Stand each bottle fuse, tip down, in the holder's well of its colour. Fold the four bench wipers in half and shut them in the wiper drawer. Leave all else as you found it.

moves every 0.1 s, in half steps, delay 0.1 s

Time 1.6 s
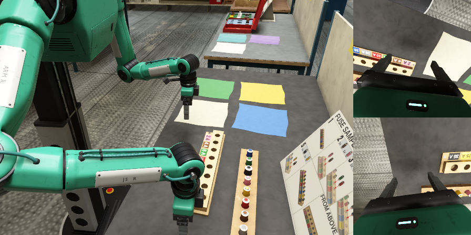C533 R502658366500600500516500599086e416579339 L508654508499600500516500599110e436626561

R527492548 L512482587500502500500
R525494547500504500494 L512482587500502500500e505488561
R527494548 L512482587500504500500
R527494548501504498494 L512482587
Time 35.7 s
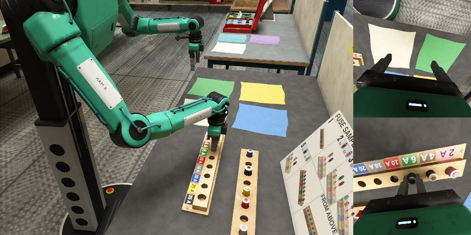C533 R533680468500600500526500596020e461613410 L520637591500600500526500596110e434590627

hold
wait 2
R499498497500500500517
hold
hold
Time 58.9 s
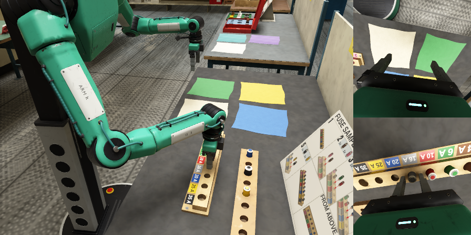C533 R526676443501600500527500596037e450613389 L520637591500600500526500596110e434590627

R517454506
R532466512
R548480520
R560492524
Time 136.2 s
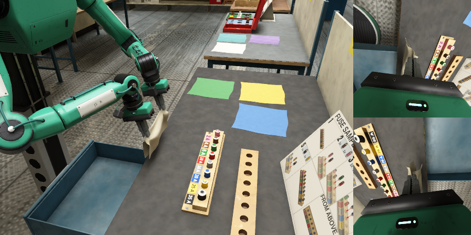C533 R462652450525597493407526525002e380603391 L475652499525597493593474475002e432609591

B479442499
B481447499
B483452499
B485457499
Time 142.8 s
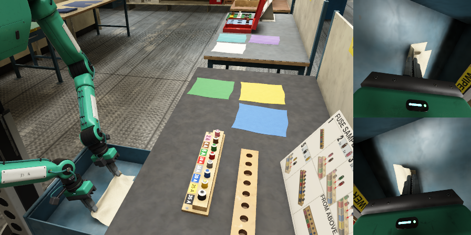C533 R412717422539591489412540524002e330620374 L425717470539591489588459476002e378623554

R478514507 L478512507499500497500
R478510509499500497500 L478512507
R477508506 L478510507
R481506506 L484506505
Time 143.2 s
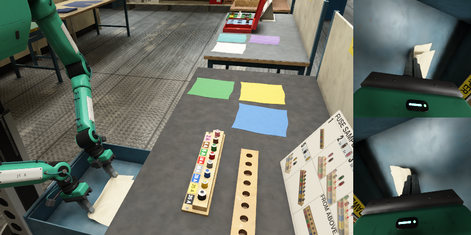C533 R407720423541591489413542524002e326621376 L421720472541591489587458476002e375623555

R489502503 L487502504
R492502503 L489502503
R493502501 L492500503
R495500502e504498497
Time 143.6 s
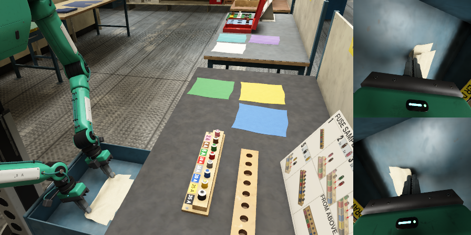C533 R405721423541591489413542524002e325621376 L419721473540591489587458476002e373623555

Re506498496
hold
hold
R498498499500502500510 L500500500500500500510
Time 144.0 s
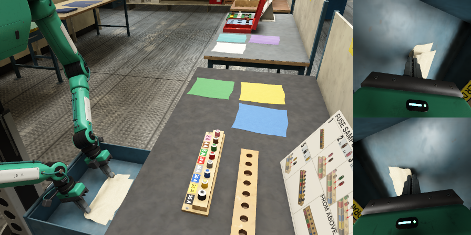C533 R405721424541591489413542524002e326621375 L418721473540591489587458476002e373623555

hold
R499498502500500500500
L497498501
R500498500500500500510 L497498501498500499510
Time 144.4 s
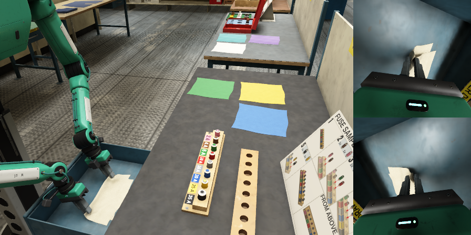C533 R405721424541591489413542524012e326621376 L418721473540591489588458476012e373623555

hold
hold
hold
R497500501500500500508 L500498500500500500508
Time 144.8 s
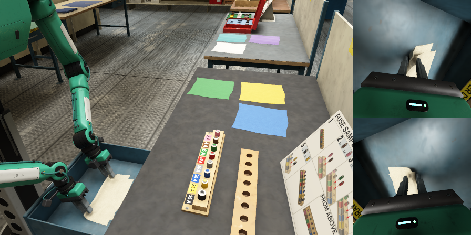C533 R405721424540591489413542525022e326621376 L418721473541591488587458476022e373623555

hold
hold
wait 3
R497494501 L496496503
R495490502 L494490504
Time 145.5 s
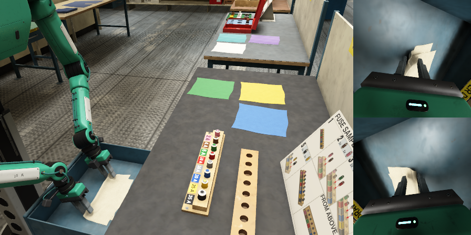C533 R404720424540591489413542525030e326621375 L418721473541591488587458476030e373623556

R490484502 L489484503
R487478504 L487478504
R487474504 L487474504
R487472504 L487472503501502498500
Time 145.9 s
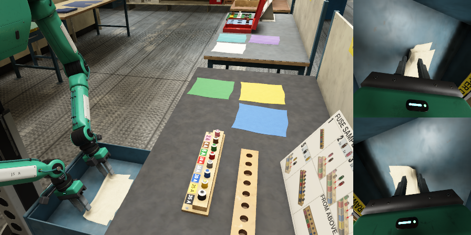C533 R402716424540591489413542525030e324620373 L416716473541591488587458476030e372623559

R492472503501500503500 L490472502502502501500
R497472501501500507500 L496472503503500508500
R504470500502500510500 L504472500503500511500
R508472497504500513500 L508472497503500513500
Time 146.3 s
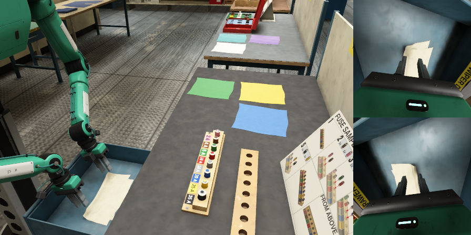C533 R402710424536593489411538525030e324619370 L415710474537592489589462475030e374622561

R511472497504500513500 L510472498504500513500
R511470497504500513500 L513470497504500513500
R510472498504500513500 L511472497504500513500
R511472497503500513500 L510472498504500513500
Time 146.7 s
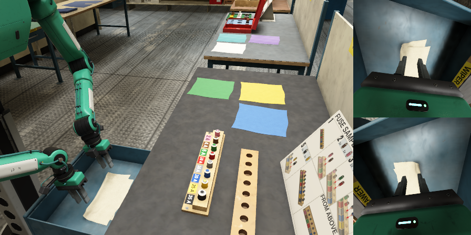C533 R404705424527596493408528526030e328617367 L418705473527596492592472474030e379621561

R511472497503500513500 L510472498503500513500
R511474497503500511500 L510474498503500511500
R508480497503500508500 L508480497504500509500
R503484499503500508500 L504484497504500506500
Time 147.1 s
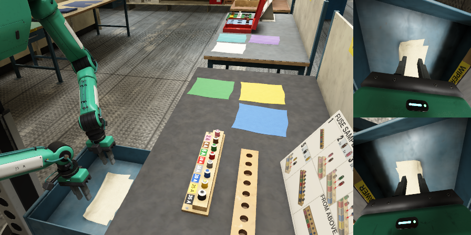C533 R407700423519598494406520527030e332616366 L420700472519598495594480473030e383620560

R502488501 L501490498500500504500
L500494500
L499498502500500500500
hold
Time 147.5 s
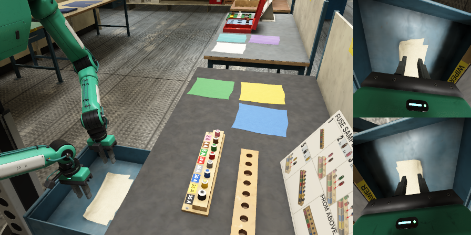C533 R407698423517598495405517527030e333615366 L421698472517598495595482473030e384619560

hold
hold
hold
L498500499
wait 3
R504504500501500503497 L504504497501500503497
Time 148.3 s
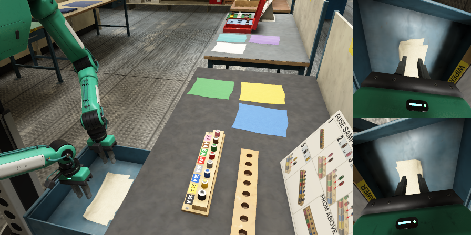C533 R407698423517598495405517527030e333615366 L421699472517598495595482473030e384620560

R511512501502500505492 L507512495502500505492
R520518501502500505500 L514518491502500505500
R524522501501500507494 L514524489503500508494
R528524503503500508500 L518526487503500508500
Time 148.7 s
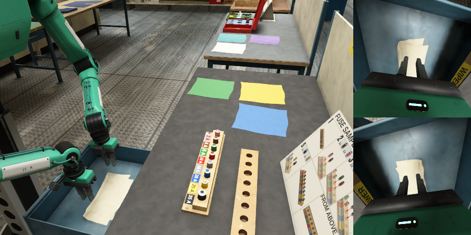C533 R411702423512599496405513527016e338616369 L423703470512599496595487473016e386620555

R528528503503500508495 L518526487502498510494
R527528505503500508500 L518528487503498511500
R528526503502500510496 L519528485504500509497
R526528502503500511500 L518528487503500508500
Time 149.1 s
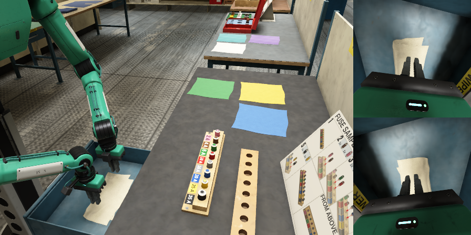C533 R417709424505600498404506527005e345617374 L428709467505600499596495473005e390620547

R525528504504500509500 L515528488502500510500
R517532502502500505500 L511532492
R511534501501500503500 L507534495501500503500
R504534502 L501532498
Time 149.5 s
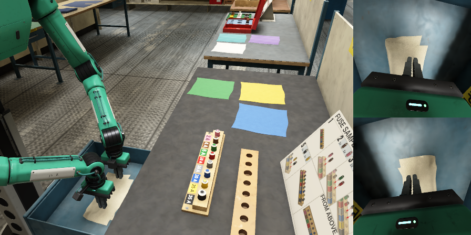C533 R421716424500600500404500527005e351617381 L431716465500600500596500473005e392621540

R502530501 L498528499
R499524502 L497522501
R498518499 L499516502
L499508502
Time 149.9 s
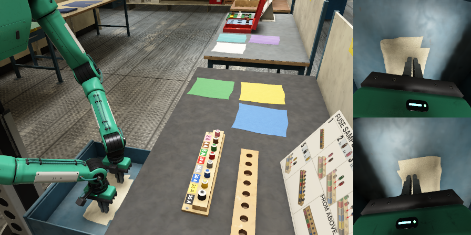C533 R422722424500600500404500527005e353618384 L430721465500600500596500474005e392621536

hold
R497498501 L498498499
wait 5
R500500500 L499500502
L499502502
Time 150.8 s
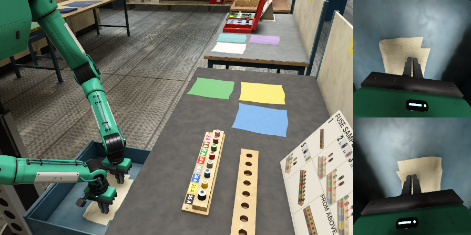C533 R422722424500600500404500527005e353618385 L431722465500600500596500474005e392621536

R497500501
R497500501 L498500499
R497502501 L498500499
hold
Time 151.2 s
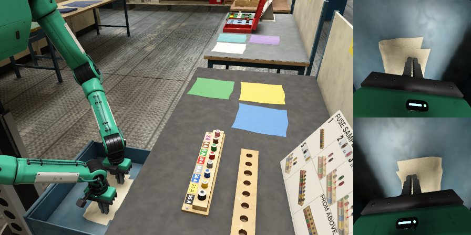C533 R422722424500600500404500527005e353618385 L430722465500600500596500474005e392621536

R499500502 L498500504
R501500503 L496502507
R502500505 L494502508
R503500508 L493500510
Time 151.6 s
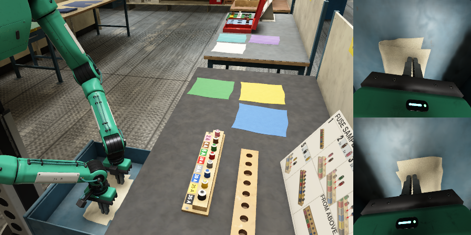C533 R422723425500600500404500527005e353618386 L430723466500600500596500474005e391621536

R503500508 L493500510
R503500508 L493500510
R503500508 L494500508
R501500507 L494500508
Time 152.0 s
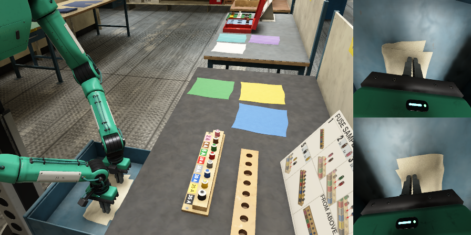C533 R423723426500600500404500527005e355618388 L429723467500600500596500474005e390621538

R502500505 L495500509
R502500505 L495500511
R503500508 L493500510
R501500507 L494502508
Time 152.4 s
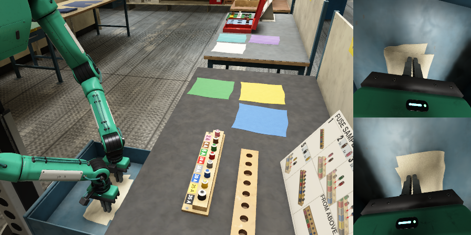C533 R423724428500600500404500527005e355618389 L428724469500600500596500474005e390621540

R501500507 L494502508
R504500506500500500497 L493500510
R502500505 L494500508500500500497
hold
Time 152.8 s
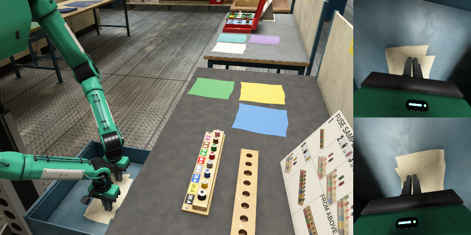C533 R424724429500600500404500527000e356618390 L427724471500600500596500474005e389621542

R497500501500500500507 L497500501500500500505
hold
hold
hold
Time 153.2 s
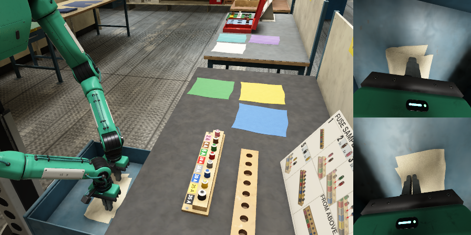C533 R424724429500600500404500527004e356618390 L427724471500600500596500474000e389622542

hold
hold
hold
R500490500 L500492500
R500482500 L500482500
